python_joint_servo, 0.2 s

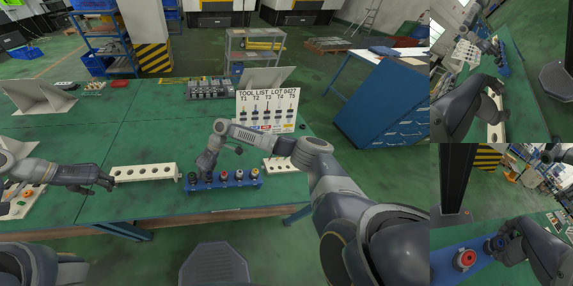R joints 19 67 -89 67 106 -79 -89, 428 -5 144, 0 -1 -100, -67 74 0, 33, tips 14 24 124, 24 72 125, 6 72 125, -10 40 60, -21 40 54. L joints 94 61 -71 96 99 -101 -73, 340 374 253, 0 0 -100, -25 97 0, 40, tips 15 -19 124, 24 -74 125, 7 -74 125, -10 -40 66, -21 -39 60. Torso joints 734. Base. Camera 110 -5 741, 64 -6 -77, -9 -100 0
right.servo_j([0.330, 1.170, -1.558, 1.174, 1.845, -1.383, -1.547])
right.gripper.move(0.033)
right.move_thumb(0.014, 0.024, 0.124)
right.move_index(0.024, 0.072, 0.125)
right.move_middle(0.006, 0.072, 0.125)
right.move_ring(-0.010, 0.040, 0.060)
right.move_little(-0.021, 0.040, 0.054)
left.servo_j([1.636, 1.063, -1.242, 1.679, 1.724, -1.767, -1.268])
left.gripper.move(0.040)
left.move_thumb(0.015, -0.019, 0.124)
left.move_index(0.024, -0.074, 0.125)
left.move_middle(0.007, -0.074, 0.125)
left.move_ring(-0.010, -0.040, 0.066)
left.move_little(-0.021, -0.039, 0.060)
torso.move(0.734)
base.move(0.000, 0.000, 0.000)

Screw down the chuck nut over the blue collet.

right.servo_j([0.515, 1.131, -1.621, 1.409, 1.707, -1.102, -1.079])
right.gripper.move(0.018)
right.move_thumb(0.018, 0.045, 0.118)
right.move_index(0.022, 0.060, 0.122)
right.move_middle(0.006, 0.059, 0.121)
right.move_ring(-0.010, 0.041, 0.058)
right.move_little(-0.021, 0.041, 0.052)
left.servo_j([1.635, 1.063, -1.242, 1.678, 1.724, -1.767, -1.269])
left.move_ring(-0.010, -0.041, 0.066)
left.move_little(-0.021, -0.039, 0.059)
